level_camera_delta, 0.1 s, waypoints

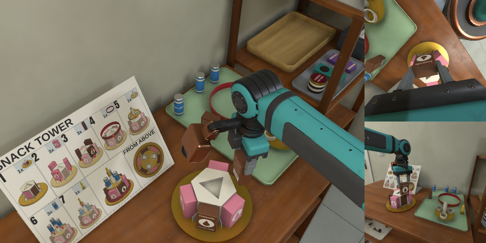R 146 730 521, 0 100 0, 27 0 -96, 53. Camera 918, -1 75 66, 100 1 0

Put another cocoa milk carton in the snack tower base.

R498546500500499500494
